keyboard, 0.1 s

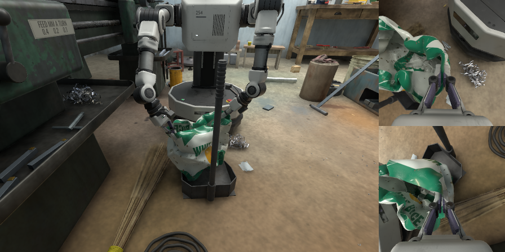R -61 449 661, 50 86 -3, -60 33 -73, 1. L 179 441 842, -49 79 37, 69 9 72, 2. Camera 733, 0 52 86, 100 0 0

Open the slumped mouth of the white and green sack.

R> x1 L> x2
